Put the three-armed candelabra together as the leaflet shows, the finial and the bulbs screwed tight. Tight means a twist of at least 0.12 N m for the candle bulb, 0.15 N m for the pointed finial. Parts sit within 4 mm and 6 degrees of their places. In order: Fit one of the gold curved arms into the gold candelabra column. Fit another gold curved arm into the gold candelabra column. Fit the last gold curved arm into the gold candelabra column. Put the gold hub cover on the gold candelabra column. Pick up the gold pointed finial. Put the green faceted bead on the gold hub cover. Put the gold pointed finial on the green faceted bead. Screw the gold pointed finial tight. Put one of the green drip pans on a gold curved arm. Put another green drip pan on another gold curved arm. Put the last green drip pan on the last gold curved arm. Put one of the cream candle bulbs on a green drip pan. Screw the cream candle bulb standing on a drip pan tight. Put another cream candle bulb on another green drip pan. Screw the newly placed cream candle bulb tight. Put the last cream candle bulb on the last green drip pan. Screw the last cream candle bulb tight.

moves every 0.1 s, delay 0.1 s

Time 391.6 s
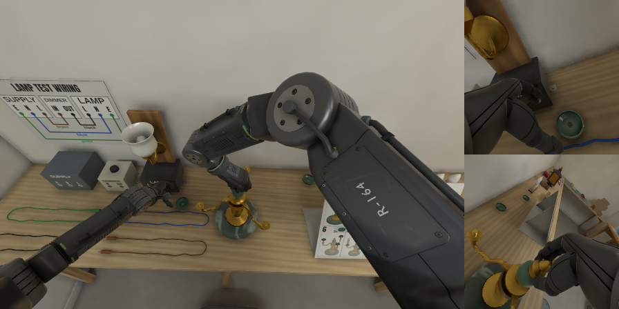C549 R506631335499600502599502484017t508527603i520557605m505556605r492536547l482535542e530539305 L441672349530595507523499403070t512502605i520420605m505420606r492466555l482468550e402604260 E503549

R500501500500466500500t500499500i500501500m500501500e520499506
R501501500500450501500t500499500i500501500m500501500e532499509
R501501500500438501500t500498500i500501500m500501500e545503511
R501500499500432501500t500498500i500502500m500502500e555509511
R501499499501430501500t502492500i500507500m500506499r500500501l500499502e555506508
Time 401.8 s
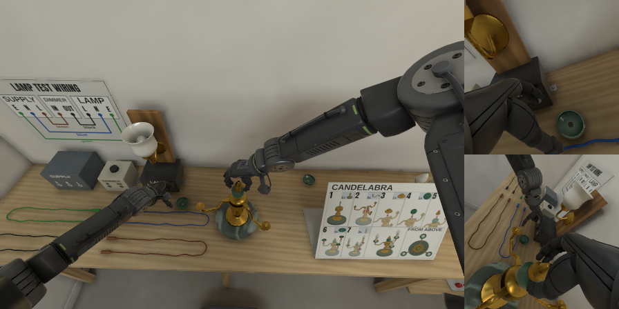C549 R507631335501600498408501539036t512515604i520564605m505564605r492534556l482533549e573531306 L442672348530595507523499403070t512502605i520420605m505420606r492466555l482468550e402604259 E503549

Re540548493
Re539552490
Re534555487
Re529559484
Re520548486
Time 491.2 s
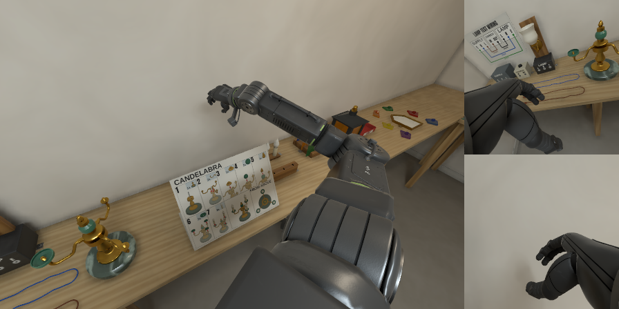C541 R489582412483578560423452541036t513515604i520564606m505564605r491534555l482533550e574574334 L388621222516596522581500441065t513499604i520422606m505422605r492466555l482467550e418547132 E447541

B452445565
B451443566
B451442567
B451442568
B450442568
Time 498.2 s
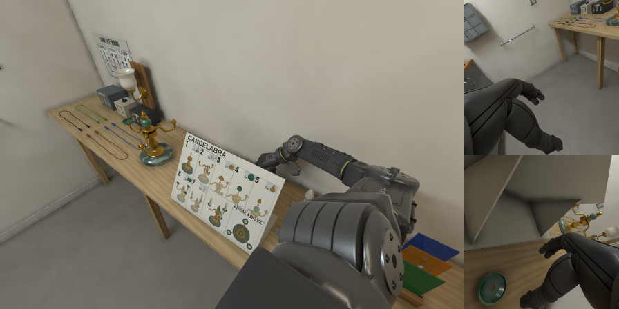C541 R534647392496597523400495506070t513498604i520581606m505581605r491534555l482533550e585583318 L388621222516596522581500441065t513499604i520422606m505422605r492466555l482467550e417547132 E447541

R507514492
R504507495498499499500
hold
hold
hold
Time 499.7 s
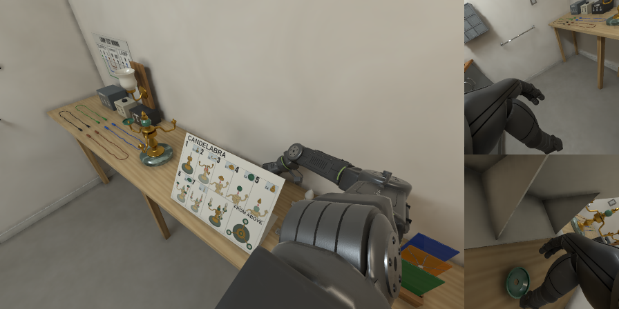C541 R538657388500599517400500503070t513498604i520581606m505581605r491534555l482533550e583586318 L388621222516596522581500441065t513499604i520422606m505422605r492466555l482467550e417547132 E447541

R501531504
R501529504
R500524503501500499500
R501518502
R500511501
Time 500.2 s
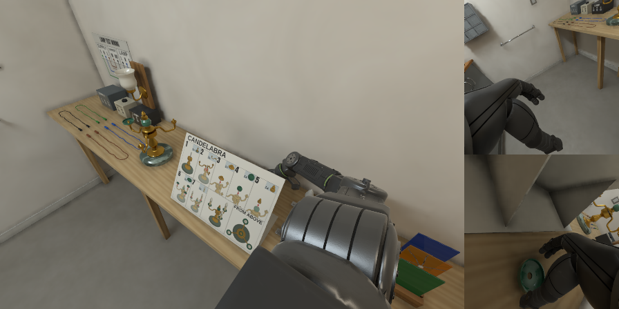C541 R539669390500599517400500503070t513498604i520581606m505581605r491534555l482533550e576594320 L388621221516596522581500441065t513499604i520422606m505422605r492466555l482467550e417547132 E447541

hold
hold
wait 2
Rt500506500i500496500m500495500
hold
Ri500496500m500495500
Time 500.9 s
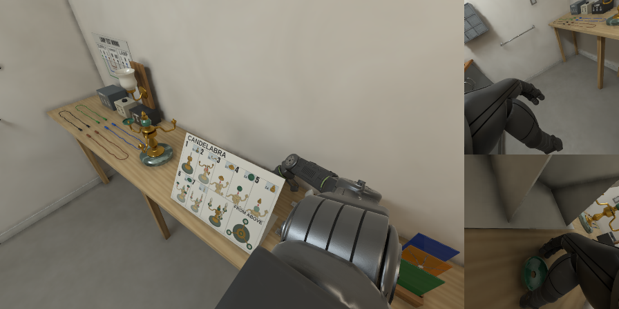C541 R538672391501598518400500504068t513499604i520580606m505580605r491534555l482533550e573595320 L388621222516596522581500441065t513499604i520422606m505422605r492466555l482467550e417547132 E447541

Rt500505500i500496500m500495500
Rt500505500i500496500m500495500
Rt500505500i500496500m500495500
Rt500505500i500496500m500495500
Rt500505500i500496500m500495500
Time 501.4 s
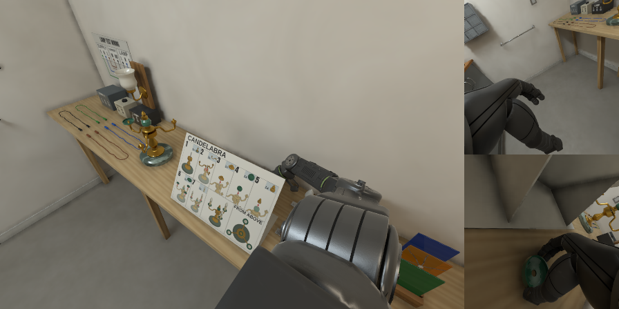C541 R538672391501598518400500504053t513507604i520573606m505572605r491534555l482533550e573595320 L388621222516596522581500441065t513499604i520422606m505422605r492466555l482467550e417547132 E447541

Rt500499500i500496500m500499500
Rt500499500i500496500
Ri500496500
Rt500503500i500500499m500499500
Rt500510500i500498500m500496499r500500499l500500499
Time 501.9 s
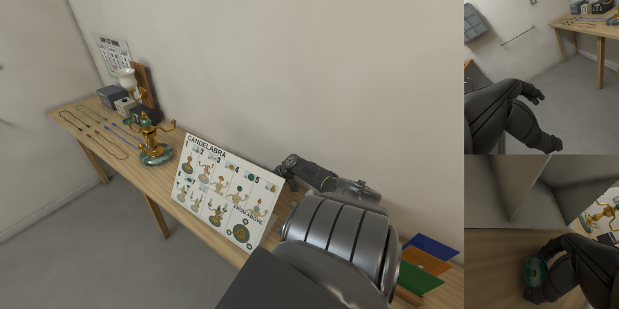C541 R538672391501598518400500504050t513507604i520568606m505570606r491534555l482533550e573595320 L388621222516596522581500441065t513499604i520422606m505422605r492466555l482467550e417547132 E447541

Rt501516499i499495500m500493499r500500497l500500498
R501495499t501516498i499493499m500492498
R500487499t501516498i499492499m500491498l501500498
R501476499i500491499r500500498l501500498e516484500
R501467499r500500498e520477500
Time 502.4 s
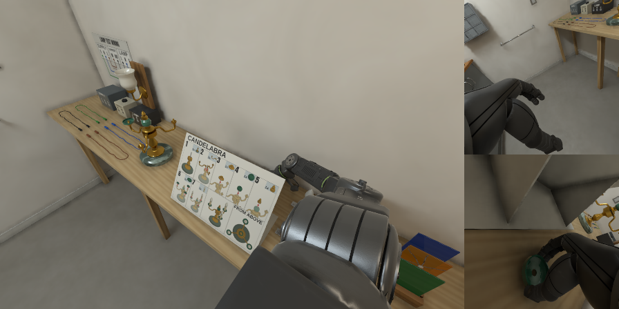C541 R538671391501598518400500504047t513509604i520569605m505569605r491534553l482533548e574595320 L388621221516596522581500441065t513499604i520422606m505422605r492466555l482467550e417547132 E447541

R501464499r500500498l500500498e520475500
R500467499
R500475499i499492499r500500498l500500498
hold
hold
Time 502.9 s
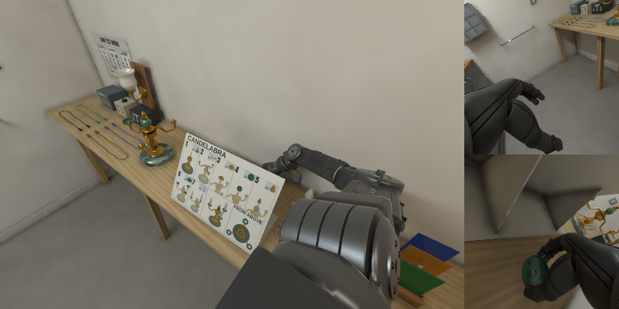C541 R538659391501598518400501504046t513509605i520568605m506569605r492534550l482533545e581586320 L388621222516596522581500441065t513499604i520422606m505422605r492466555l482467550e417547132 E447541

Rr500501498l500501499
hold
hold
R500497499 L500497499
R500491499e500492500 L500491499e500492500
R500482499e500482500 L500482499e500482500
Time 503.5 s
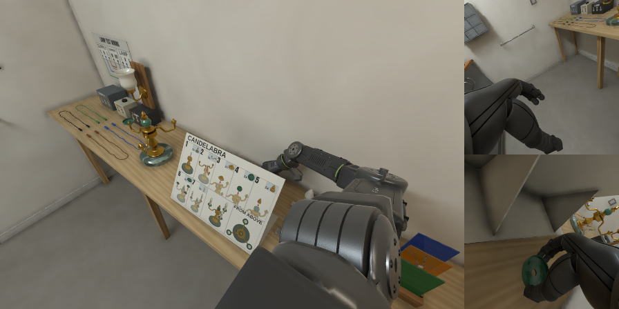C541 R538657391501598518400500504046t513509605i520568605m506569605r492535548l482534543e582585320 L388621222516596522581500441065t513499604i520422606m505422605r492466555l482467550e417547132 E447541

R501472499e501473500 L501473498e500473500
R501466499e502469500 L501467498e501467500
R501465499e502469500 L501466498e501466500
R500467499e501470500 L501467499e500468500
R500470499e500471500 L500470499e500471500
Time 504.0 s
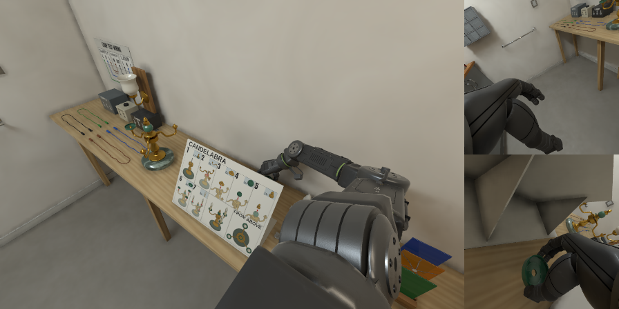C541 R539656391501598518400500504046t513509605i520568605m506569605r492535548l482534543e583583320 L388620221516596522581500441065t513499604i520422606m505422605r492466555l482467550e417544132 E447541

R500475499e498474501 L500475499e499476500
R500483499e497481501 L500484499e499484500
Re498490500
hold
hold
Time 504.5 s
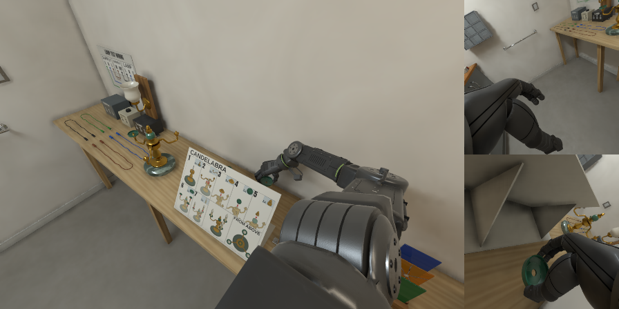C541 R538657391501598518400500503046t513509605i520568605m506569605r492535548l482534543e582585320 L388621221516596522581500441065t513499604i520422606m505422605r492466555l482467550e417547132 E447541

R497493501499502500500
R492485503499504500500
R484474506498507500500
R478465508497509500500
R470455509496511499500e501468517
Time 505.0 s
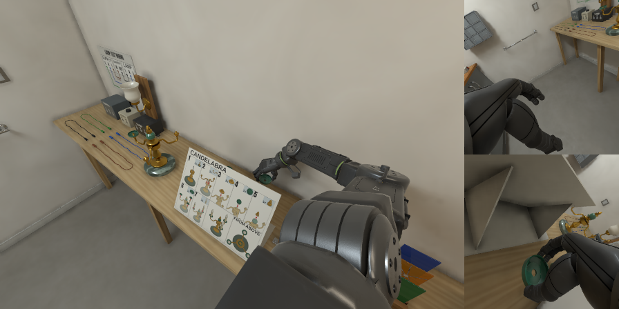C541 R536653392502599517400501507046t513509605i520568605m506569605r492535548l482534543e583583321 L388621221516596522581500441065t513499604i520422606m505422605r492466555l482467550e417547132 E447541

R463448510497512499500e499463520
R456442509498510499500
R451440507500508499500
R447441502502504499500
R446444498504502499500
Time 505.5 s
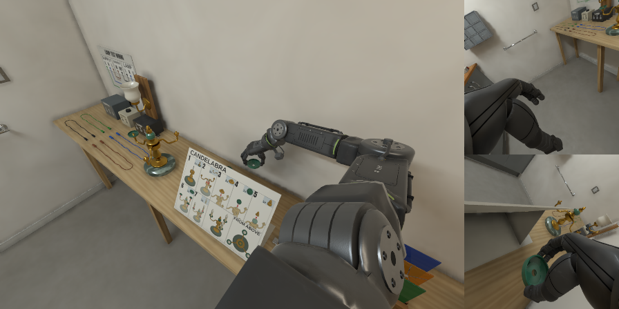C541 R521633396506599512402503522046t513509605i520568605m506569605r492535548l482534543e582570328 L388621221516596522581500441065t513499604i520422606m505422605r492466555l482467550e417547132 E447541

R446449494504503500500
R448453491503505501500
R453460489501507501500
R459466489500508501500
R468474490499508501500
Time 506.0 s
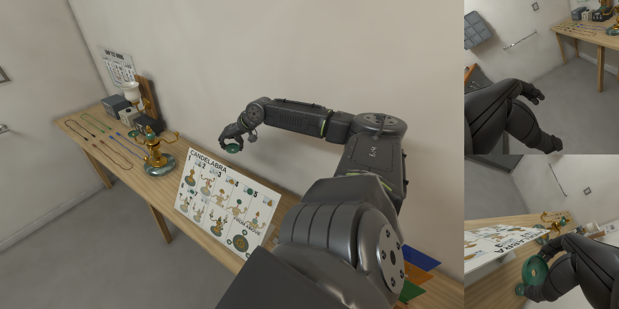C541 R500613394508598516404503527046t513509605i520568605m506569605r492535548l482534543e576559335 L388621221516596522581500441065t513499604i520422606m505422605r492466555l482467550e417547132 E447541

R477480492499507501500
R487488494
hold
R498497498500501501500
hold
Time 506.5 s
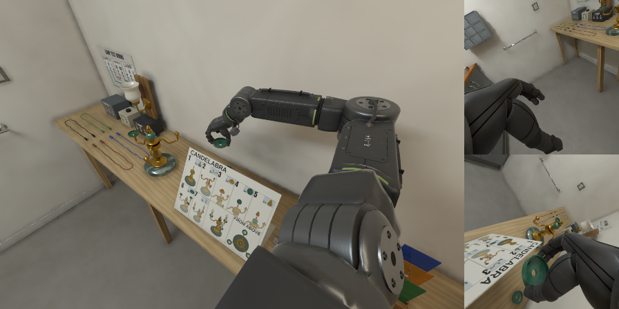C541 R491606391508599514406503535046t513509605i520568605m506569605r492535548l482534543e572553339 L388621221516596522581500441065t513499604i520422606m505422605r492466555l482467550e417547132 E447541

hold
hold
B502500500
B507500500
B515500499
